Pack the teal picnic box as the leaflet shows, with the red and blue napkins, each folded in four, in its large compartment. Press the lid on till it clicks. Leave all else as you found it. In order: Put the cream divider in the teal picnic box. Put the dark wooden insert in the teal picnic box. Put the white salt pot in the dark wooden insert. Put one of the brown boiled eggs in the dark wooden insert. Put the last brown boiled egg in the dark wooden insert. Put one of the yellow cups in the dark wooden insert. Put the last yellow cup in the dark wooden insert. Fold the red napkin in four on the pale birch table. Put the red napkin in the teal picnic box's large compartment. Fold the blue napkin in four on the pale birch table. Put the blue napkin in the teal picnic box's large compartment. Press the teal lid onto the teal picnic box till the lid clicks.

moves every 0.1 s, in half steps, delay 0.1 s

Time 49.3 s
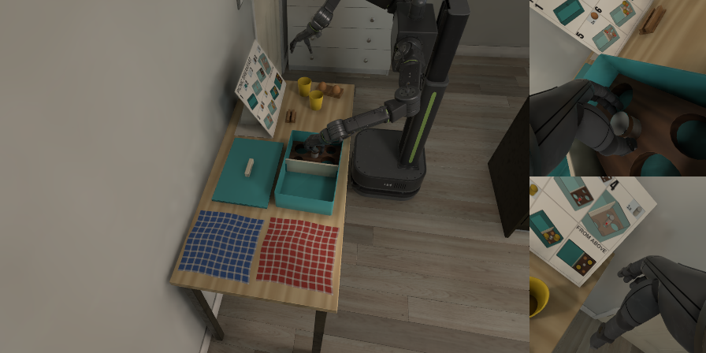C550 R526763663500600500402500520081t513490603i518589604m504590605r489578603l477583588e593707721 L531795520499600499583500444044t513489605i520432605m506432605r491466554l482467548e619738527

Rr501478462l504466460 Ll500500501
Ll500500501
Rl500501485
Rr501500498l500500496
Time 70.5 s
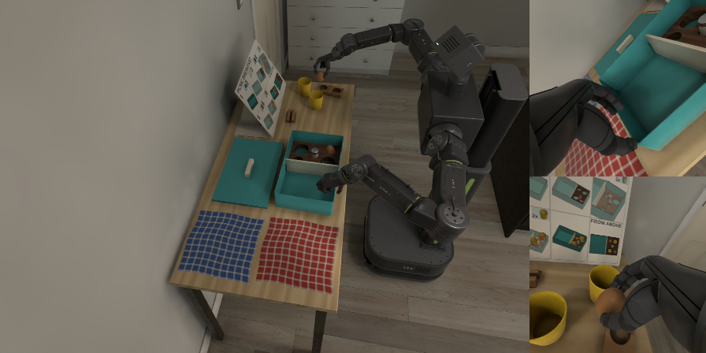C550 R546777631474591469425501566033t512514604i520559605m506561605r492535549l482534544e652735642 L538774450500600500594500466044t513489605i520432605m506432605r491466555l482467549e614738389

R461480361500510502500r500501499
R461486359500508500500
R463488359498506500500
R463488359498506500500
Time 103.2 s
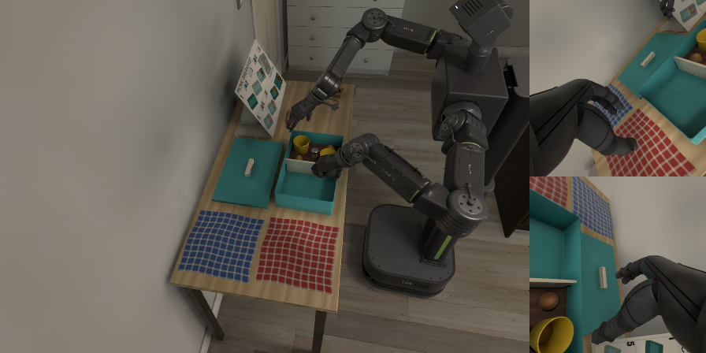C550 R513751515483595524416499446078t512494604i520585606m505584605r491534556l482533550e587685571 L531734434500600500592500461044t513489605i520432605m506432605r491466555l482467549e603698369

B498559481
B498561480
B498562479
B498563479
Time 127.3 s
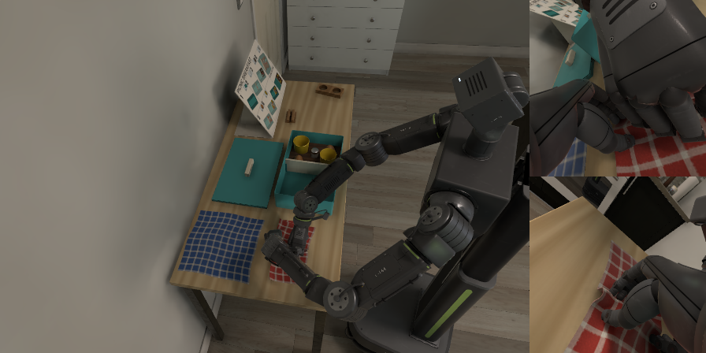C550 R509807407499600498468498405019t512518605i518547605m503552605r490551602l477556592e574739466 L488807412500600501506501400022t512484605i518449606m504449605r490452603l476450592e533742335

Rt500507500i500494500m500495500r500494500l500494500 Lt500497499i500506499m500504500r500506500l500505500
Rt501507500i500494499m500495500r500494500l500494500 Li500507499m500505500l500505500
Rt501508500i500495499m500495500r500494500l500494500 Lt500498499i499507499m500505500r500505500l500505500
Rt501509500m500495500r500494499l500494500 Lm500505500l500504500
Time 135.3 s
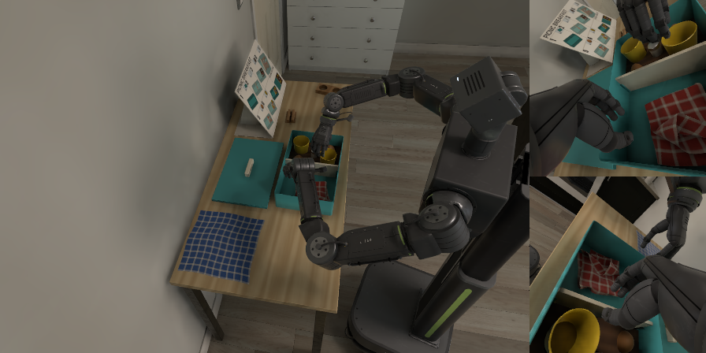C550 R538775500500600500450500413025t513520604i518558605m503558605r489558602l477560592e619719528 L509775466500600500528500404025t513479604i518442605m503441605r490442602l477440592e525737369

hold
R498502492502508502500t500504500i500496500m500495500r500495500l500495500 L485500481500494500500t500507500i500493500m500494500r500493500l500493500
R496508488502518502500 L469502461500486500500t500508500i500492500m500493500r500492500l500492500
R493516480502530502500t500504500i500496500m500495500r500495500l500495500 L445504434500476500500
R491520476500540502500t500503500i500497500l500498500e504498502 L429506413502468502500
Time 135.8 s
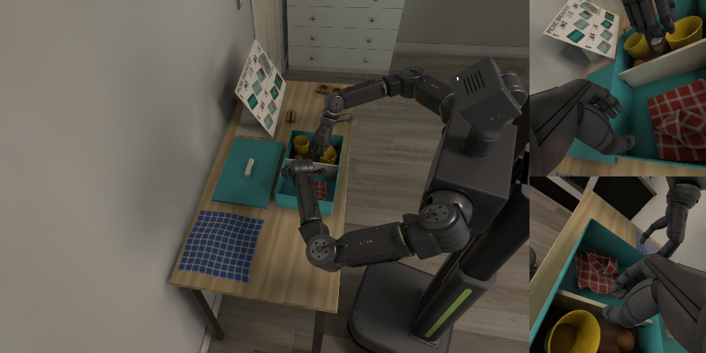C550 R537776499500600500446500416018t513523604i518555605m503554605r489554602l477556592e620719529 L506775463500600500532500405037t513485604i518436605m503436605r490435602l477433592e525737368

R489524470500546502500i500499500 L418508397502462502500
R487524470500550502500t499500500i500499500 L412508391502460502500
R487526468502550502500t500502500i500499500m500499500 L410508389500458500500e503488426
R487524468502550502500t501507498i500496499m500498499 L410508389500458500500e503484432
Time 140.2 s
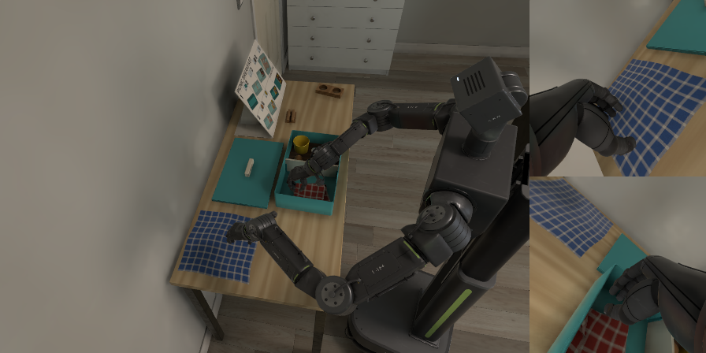C550 R507779458499600496403500524013t513527604i518552605m503552605r489552602l477554592e590735504 L458780406498600501587502451040t513487604i518434605m503435605r490434602l477432592e528733336

R472476491
hold
hold
hold
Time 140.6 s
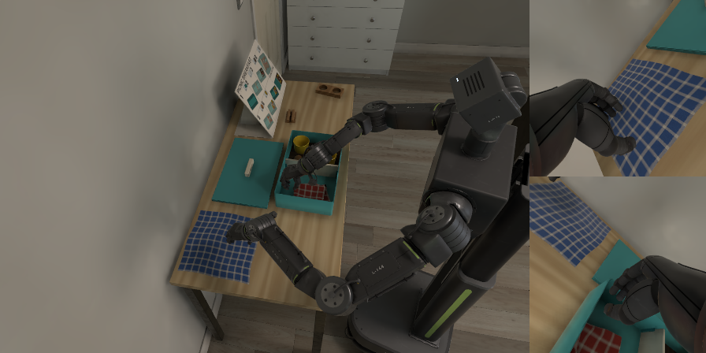C550 R502775456500600500403500524013t513527604i518552605m503552605r489552602l477554592e584732500 L458780406498600501587502451040t513487604i518434605m503435605r490434602l477432592e528733336

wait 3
R502500504 L504498502
R504500504 L504498504
hold
hold
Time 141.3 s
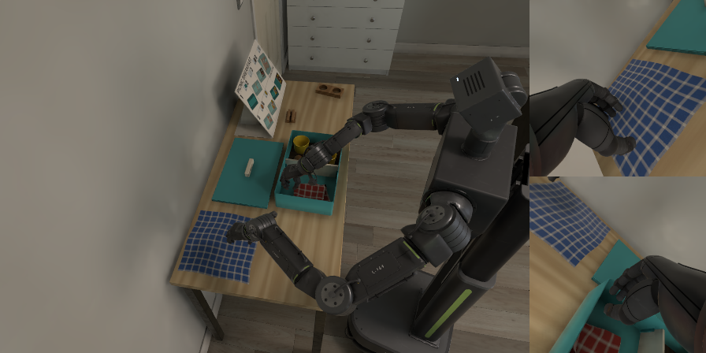C550 R502775457500600500403500524013t513527604i518552605m503552605r489552602l477554592e584732500 L458780406498600501587502451040t513487604i518434605m503435605r490434602l477432592e528733336

hold
hold
R502498502 B501500503
B505498513
B511497528
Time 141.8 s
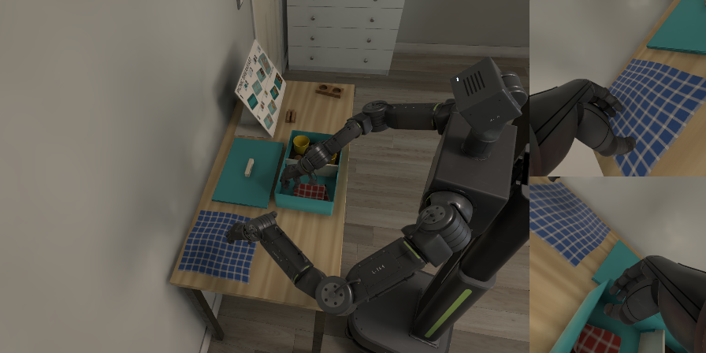C550 R502775456500600500403500524013t513527604i518552605m503552605r489552602l477554592e584732500 L458780405498600501587503452040t513487604i518434605m503435605r490434602l477432592e528733336

B516496543
B520495554
B524493563
B527493570
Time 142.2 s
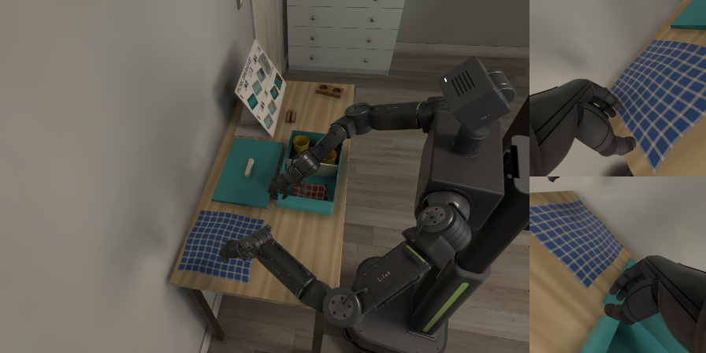C550 R490775443500600500401500510013t513527604i518552605m503552605r489552602l477554592e568732498 L453780387498600501593502464040t513487604i518434605m503435605r490434602l477432592e531733329

B528493574
B528493574
B527493571
B524494564
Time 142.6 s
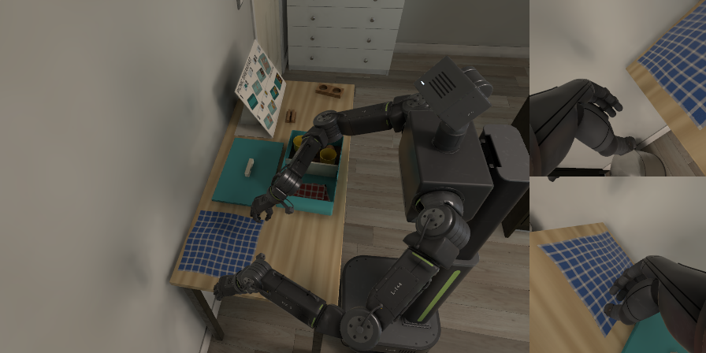C550 R474775419500600500401500489013t513527604i518552605m503552605r489552602l477554592e540732490 L451780356498600500599502485040t513487604i518434605m503435605r490434602l477432592e540733316

B520495555
B516496543
B511497530
B506498515
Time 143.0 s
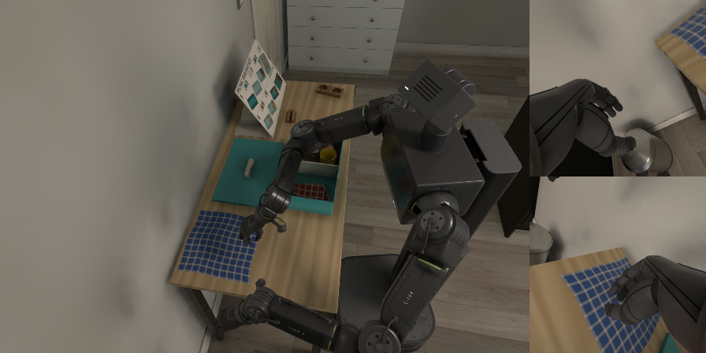C550 R467775401500600500404500474013t513527604i518552605m503552605r489552602l477554592e519732479 L454780335498600500600502500040t513487604i518434605m503435605r490434602l477432592e548733308

hold
hold
hold
hold
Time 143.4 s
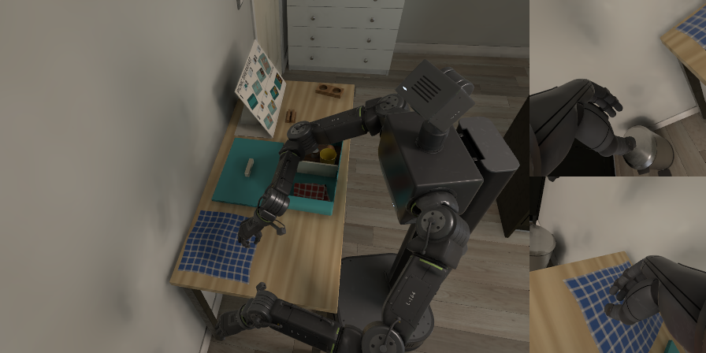C550 R467775399500600500404500472013t513527604i518552605m503552605r489552602l477554592e516732477 L454780333497600500600503502040t513487604i518434605m503435605r490434602l477432592e550733307

hold
R500502502 L502500502
R502512502e500512498 L502510502e496514502
R502528504e500530498 L504528502e496532502
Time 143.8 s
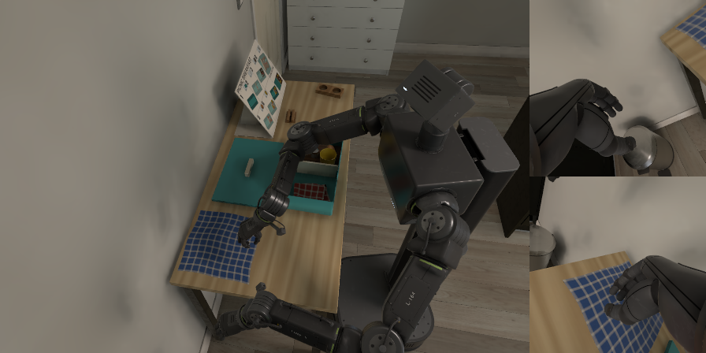C550 R467775399500600500404500472013t513527604i518552605m503552605r489552602l477554592e516732477 L454780333498600500600502502040t513487604i518434605m503435605r490434602l477432592e550733307

R502546502e500548498 L502548502e496548504
R502560502e502558498 L502560502e496558504
R502564502e502562498 L500564502e496560506
R502560502e502558498 L502558502e498560504
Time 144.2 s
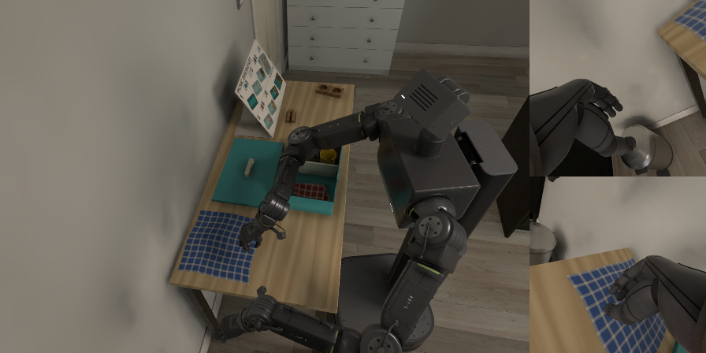C550 R467783399500600500404500472013t513527604i518552605m503552605r489552602l477554592e516738477 L454788333498600500600502502040t513487604i518434605m503435605r490434602l477432592e550739307

R502546502e498552500 L502544502e496554502
hold
L502510502
hold
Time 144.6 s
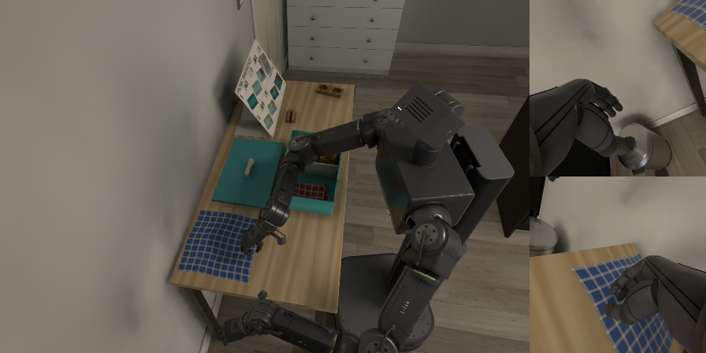C550 R467790399500600500404500472013t513527604i518552605m503552605r489552602l477554592e516746477 L454795333498600500600502502040t513487604i518434605m503435605r490434602l477432592e549748307

hold
R500500506t500499500i500501500m500501500r500502500l500501500 L502500506
R493502520500506500500t500493500i500507500m500507500r500507500l500507500 L495500524500502500500
R480506541500514500500t500488500i500512500m500512500r500512500l500511500 L484500549500506500500
R463510567500522502500t500488500i500511500m500512500l500511500 L471500581500510500500
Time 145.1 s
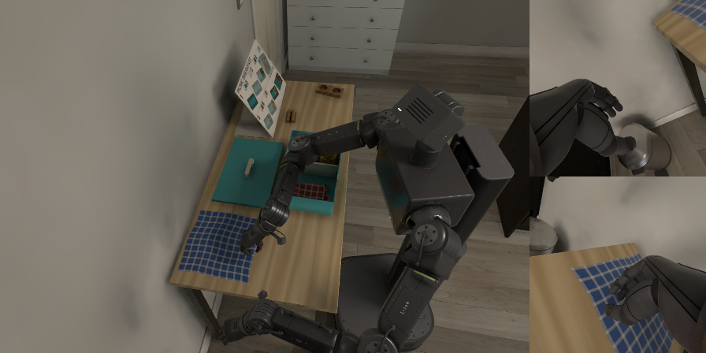C550 R466790400500600500404500473017t513525604i518554605m503554605r489555602l477556592e516747478 L454795334498600500600502501040t513487604i518434605m503435605r490434602l477432592e549748308

R449514588500530502500i500507500r500507500l500507500 L460502608500512500500
R440516604500534502500 L453502626500514500500
R436518610500538502500 L451502634498514500500
R432518617500540502500e507496534 L449502636498516502500
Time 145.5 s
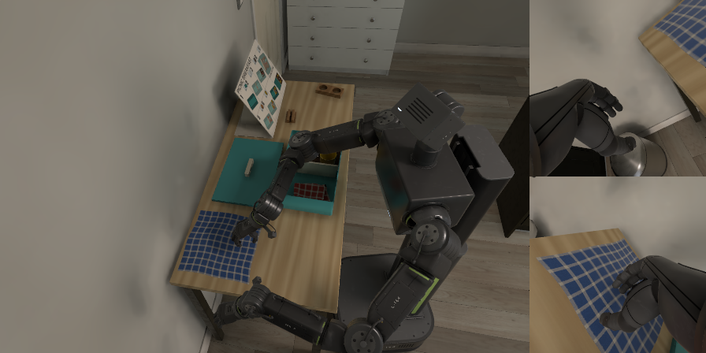C550 R459792411500600500401500487039t513513604i518565605m503566605r489565602l477567592e517747483 L448796348498600501600502495040t513487604i518434605m503435605r490434602l477432592e541751316

R432518617500540502500e505494528 L449502638498516502500
R436516610500538502500e503494522 L449502638500516502500
R440516604500536502500e503496514 L449502636500516500500
R451512584500530502500 L451502634500516500500
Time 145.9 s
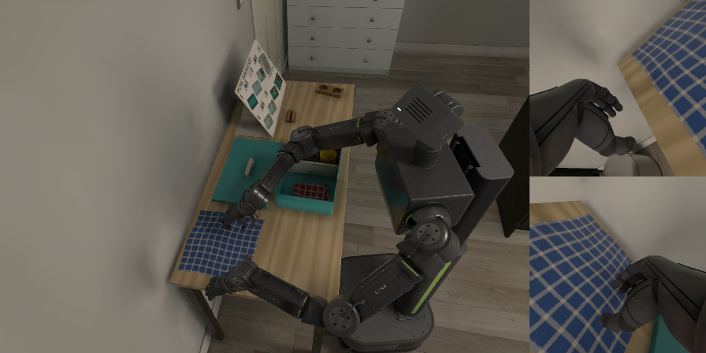C550 R448795430499600500400499509040t513513604i518565605m503566605r489566602l477567592e518747488 L439797370498600500599502487040t513487604i518434605m503435605r490434602l477432592e530751332

R464508565502522502500 L455502626500514502500
R479504539 L464500603500512502500
R491502520502506502500 L475500577500508502500
L488498546
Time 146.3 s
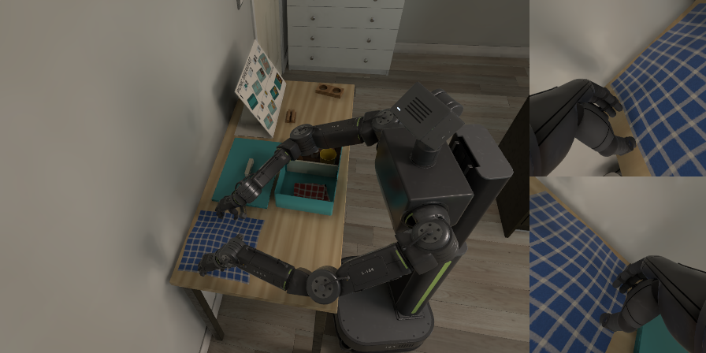C550 R440797441499600500403499522040t513513604i518565605m503566605r489566602l477567592e519746490 L431797390499600500598501479040t513487604i518434605m503435605r490434602l477432592e522747352

hold
L500498508
hold
hold
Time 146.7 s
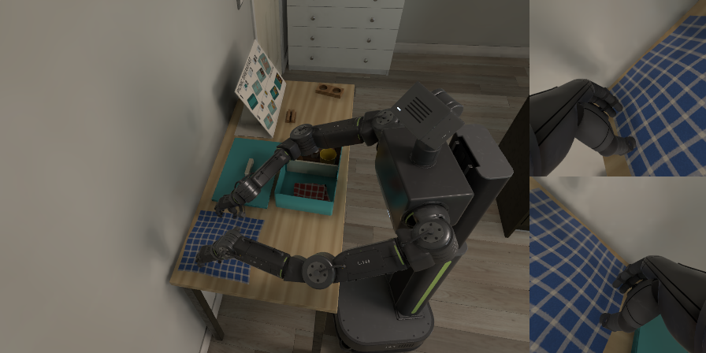C550 R440798442498600501403498523040t513513604i518565605m503566605r489566602l477567592e519746490 L429797396498600500597502477040t513487604i518434605m503435605r490434602l477432592e521745359

hold
hold
R504498498
R504496496 L504498496
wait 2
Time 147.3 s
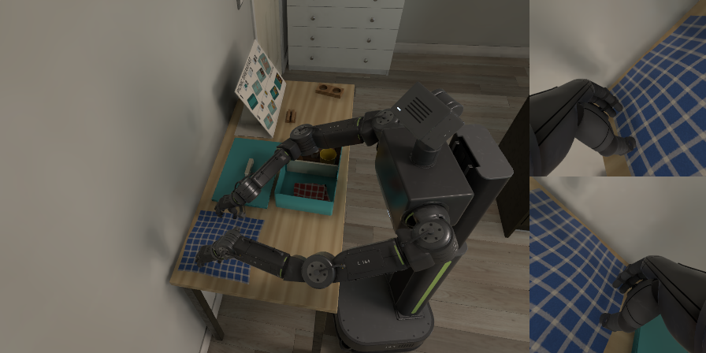C550 R440797442498600501403498523040t513513604i518565605m503566605r489566602l477567592e519746490 L429798396498600500597502477040t513487604i518434605m503435605r490434602l477432592e521745360

hold
hold
R502514500 L504512500500502500500
R502530500500502500500 L504528502
R502544502 L504542502
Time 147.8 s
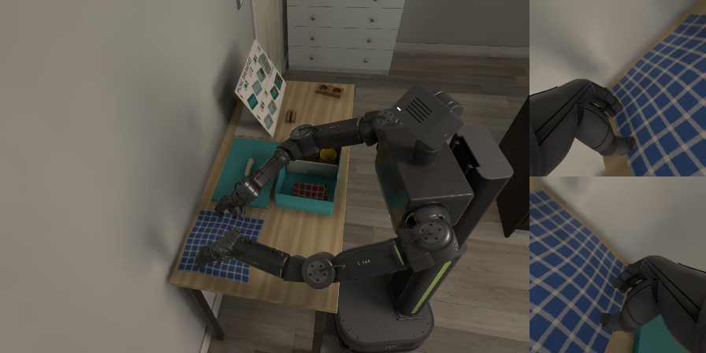C550 R440798442498600501403498523040t513513604i518565605m503566605r489566602l477567592e519747489 L429798396498600501597502476040t513487604i518434605m503435605r490434602l477432592e521745360

R502548502 L504548502
R504544500 L504544500
R504536500 L504536500
R504522500 L504522498
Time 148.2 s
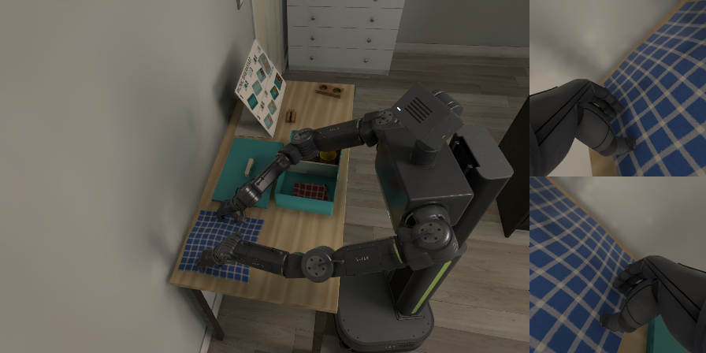C550 R440806442498600501403498524040t513513604i518565605m503566605r489566602l477567592e520750487 L428806396499600501597502476040t513487604i518434605m503435605r490434602l477432592e521746365

L506510498
hold
R500506500500500500500t500502500i500497500m500497500r500497500l500497500 Lt500497500i500502500m500502500r500503500l500501500
Rt500505500i500495500m500495500r500495500l500495500 Lt500496500i500505500m500505500r500505500l500504500
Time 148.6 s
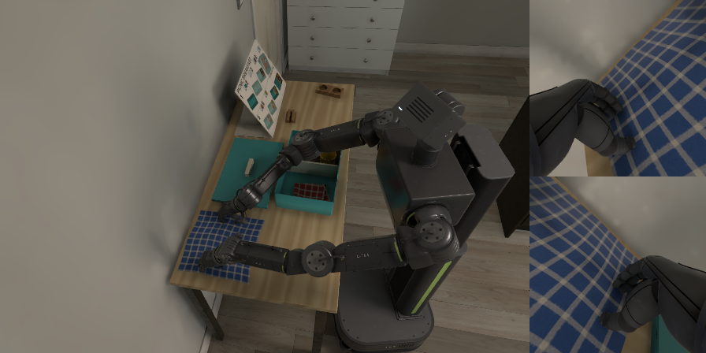C550 R440807442498600500403498524039t513514604i518565605m503566605r489566602l477567592e520751487 L429807396498600501597502476039t512486604i518434605m503435605r490434602l477432592e521745368

Rm500495500r500495500l500495500 Lt500496501r500505500
Ri500496500m500495500r500494500l500495500 Li500504500m500505500r500505500l500503500
Ri500496500m500495500r500494500l500495500 Li500504500m500505500r500505500l500504500
Rt500504500i500496500m500495500r500494500l500495500 Lt500495500i500504500r500505500
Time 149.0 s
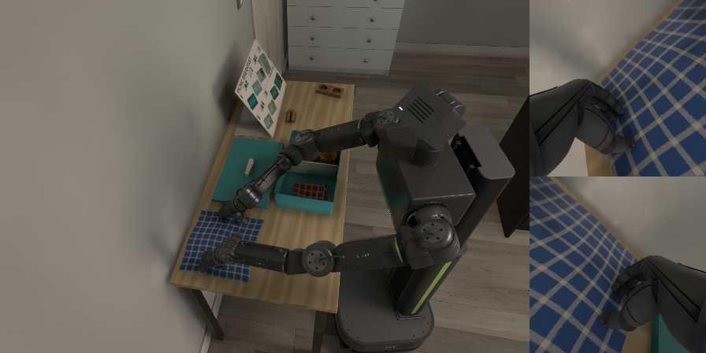C550 R440807442498600500403498524031t512516604i518560605m503560605r489559602l477561592e520751486 L429807396499600501597501476032t512485604i518440605m503440605r490440602l477436592e521745368

Ri500496500m500495500r500494500l500495500 Li500504500m500504500r500505500l500504500
Ri500496500m500495500r500494500l500495500 Lt500494500i500504500m500505500r500505500l500504500
Rt500505500i500496500m500495500r500494500l500495500 Li500504500r500505500l500505500
Ri500495500m500495500r500494500l500495500 Lt500494500i500504500m500505500r500505500l500505500
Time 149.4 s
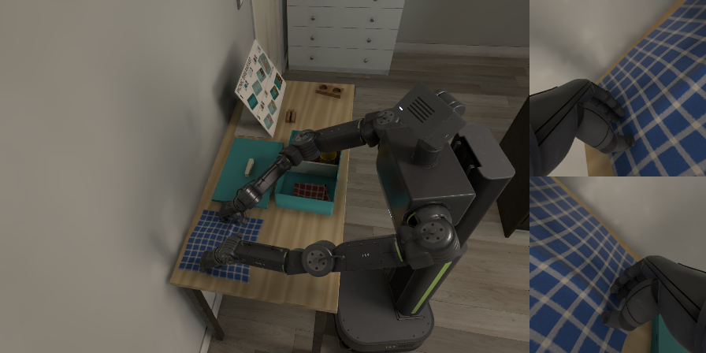C550 R440807442498600500403498524025t512517604i518555605m503554605r489551602l476555592e520751486 L429807396499600500597501476025t512484605i518445605m503446605r490446602l477441592e521745368

Rt500505500i500495500m500495500r500494500l500495500 Lt501493499i500504500m500505500r500505500l500506500
Rt500506500i500495500m500494500r500494500l500494500 Lt501492499i500504500m500505500r500505500l500506500
Rt500506500i500495500m500494500r500494500l501494500 Li500504500m500505500r500506500l500506500
Rt500507500i500495500m500494499r500494499l501494500 Lt500494500i500504500m500505500r500506500l500506500
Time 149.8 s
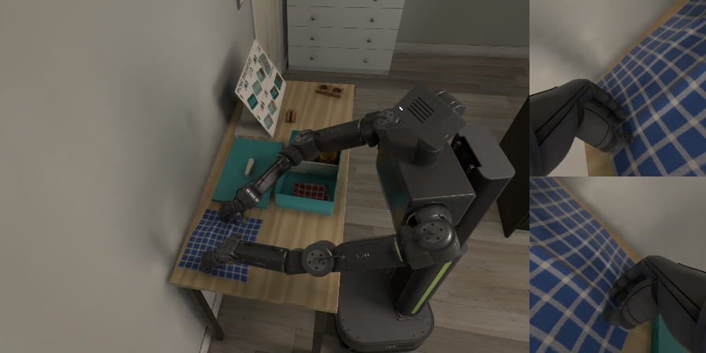C550 R440807442498600500403498524017t512519605i518549605m503549606r489544603l476548592e520751486 L429807396499600500597501476016t512479604i518450605m503452605r490453602l477449592e521745368

Rt501502500i500495500m500493499r501495499l500494500 Lt500495500i500505500m500505500r500506500l500506500
Ri500495500l500495500 Lt500495500i500505500m500505500r500506500l500506500
Ri500495499m500495500 Lt500494500i500505500m500505500l501506500
Ri500494498m500496500 Lt500494500i500505500m500505500l501505499
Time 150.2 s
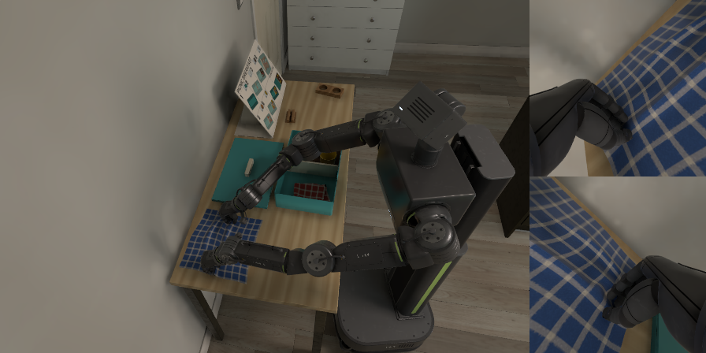C550 R440807442498600500403498524009t512521605i518543606m503542605r490538602l476541592e520751486 L429807396499600501597502476007t512476605i518455605m503458605r489460603l476456592e521745368

Rt501509499i500497499m501499500 Lt500493500i500505499
Rt501515497i499496499m501499499 Lt500492500i500505499
Rt502519495i499494498m501497498 Lt501493498m501503499
Rt501516495i499493497 Lt501486496i499505498m501504498
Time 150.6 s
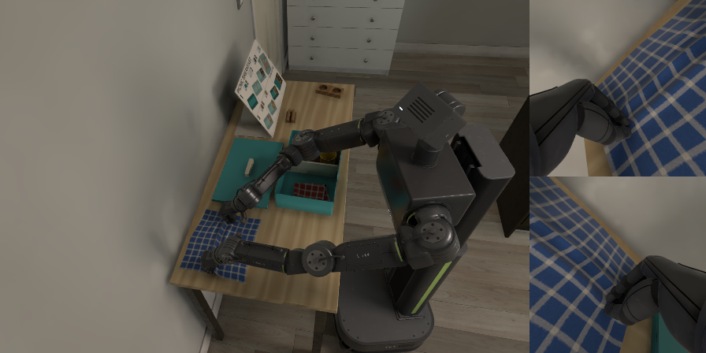C550 R440807442498600500403498524000t513528604i517540605m504539605r490538602l477540592e520751486 L429807396498600501597502476000t512473606i518461604m503460606r490462603l477460591e521745368

Rm500496498 Lt502481493i499507497m501506497
R502506500i499493497
R502502500 L504504498
R502486500t502513496m500496498 L504488498
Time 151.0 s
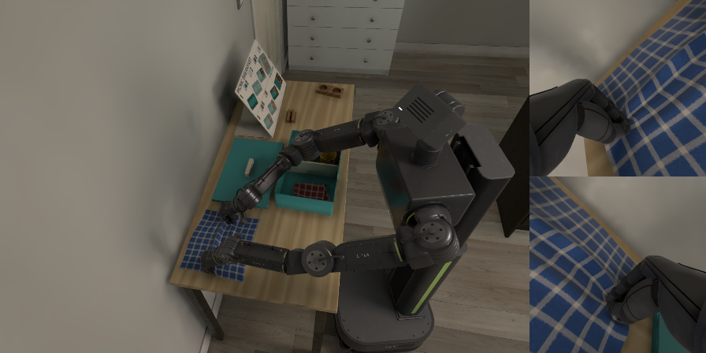C550 R440807442498600500403498524000t512530603i517538604m504539605r490538602l477540592e520751486 L429807396498600501597502476000t514469605i518463604m503461605r490462603l477460591e521745368

R502468500 L504470498e499500466
R502452500i499494497m500496499 L504454498e496494458
R504448500 L506448498
R504462500e492480506 L508462498
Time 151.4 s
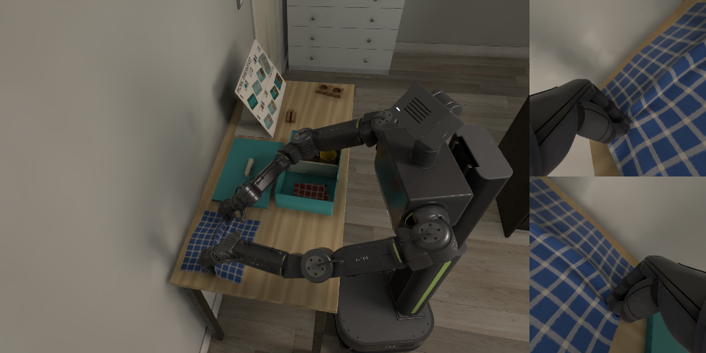C550 R440803442498600501403498524000t511533603i516539604m503537605r490538602l477540592e520750488 L428803396498600500597502476000t513468604i518462604m503462606r490462603l477460591e520745364

Rt503511496 L508478500
hold
Ri502494498m501501499r500504500l500504500
hold
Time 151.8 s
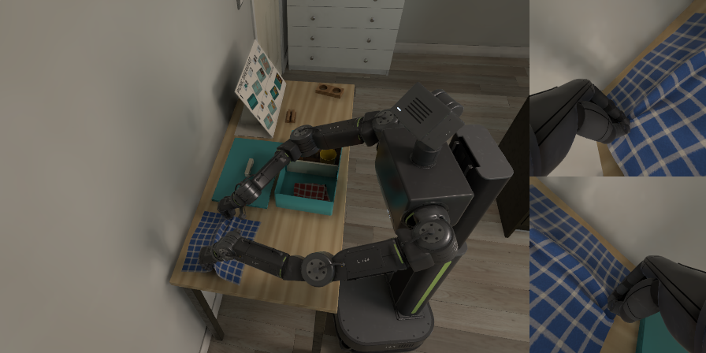C550 R440800442498600500403498524000t511533603i515539604m503537605r490538602l477540592e519747489 L429800396498600500597502476000t513468604i518462604m503462606r490462603l477460591e520745360

hold
R526500493t502508497i499496498m500500499r499502501l500502500 L526502493t501486495i499505498m501503498r500499500l499499501
R552506488t502501500i500503500m500505500r499505501l500505500 L552506486t500494497i500498500m500496499r499494500l499494501
R577516481t501494501i500511501m500511501r500508500l500506500 L579518479t499502500i500490501m500489501r500490500l499490501
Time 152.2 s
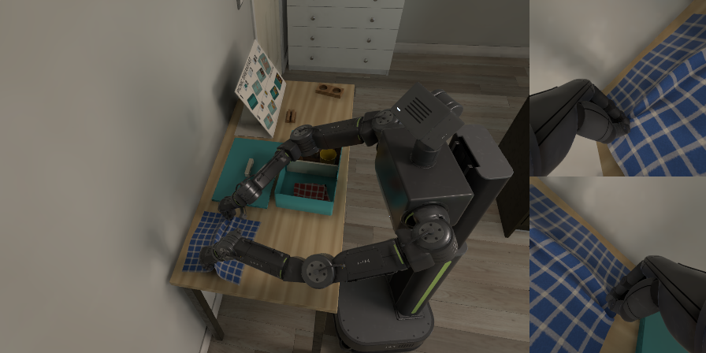C550 R441800442498600501403498524000t511534603i518539604m503540605r489542602l477544592e519747489 L430800396498600500597502476000t513468604i518461604m504461606r490461602l476459592e520745359

R589528477t501492502i501513502m500510501r500509500l500508500 L593526474t499506500i500487501m500486501r500488500l500489500
R575538481i501511500m500508500 L579538479i500489501m500490500r500491500
R554544486i500505500m500504500l500504500 L556544486i500493500r500495500l501495499
R540536491 L540536491m500499499
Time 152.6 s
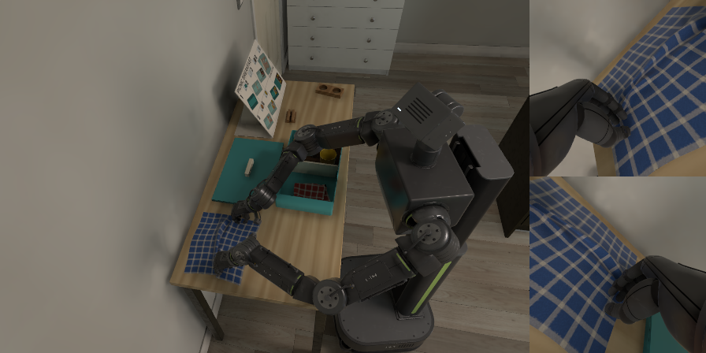C550 R454804439497600501403497524012t512527604i519551606m503551605r489552602l477553592e523751494 L443804393498600500597502476011t512473604i518449606m503448606r489449602l476448592e527753344

R536522491i499500500 L536522493
R540508491 L540508491l500499500
R544504490e506504510 L544504488
R546504488 L546504488t500502501
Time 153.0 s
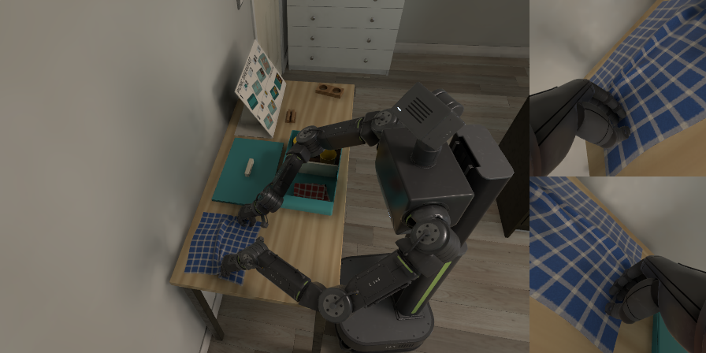C550 R459807437497600500403497524011t512528604i518552606m503552605r489552602l477554592e525754495 L448807391498600501597502476012t512472604i518447605m503447605r489448602l477446591e531757340

R544504488 L544504488t500499500i499502500r500504500l500504500
R544504490t501497501i500500499e502496508 L544504488t501494499i499504499m500502500r500505500l500505500
R544504488e490478508 L544502488t501491497i499506498m500503499
R540498489t501496501e480458509 L542498488t501494498r500503500l500503500
